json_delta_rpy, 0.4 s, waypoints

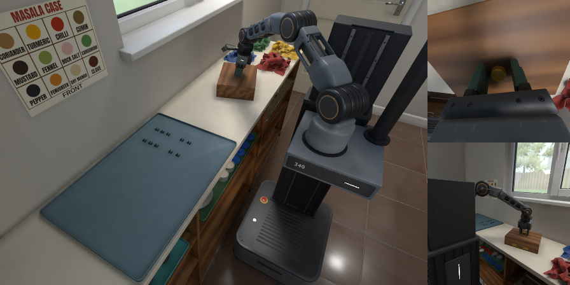R -284 -498 89, 4 -15 -99, -95 -33 1, 45. Base. Camera 827 -52 703, -64 -34 -69, -48 88 2

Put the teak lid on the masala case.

{"arm": {"position": {"x": -0.7, "y": 0.7, "z": 4.4}, "rotation": {"roll": 0.0, "pitch": -0.1, "yaw": -0.1}, "grip": 0.49}, "base": {"forward": -0.1, "left": 0.0, "turn_left": 0.0}}
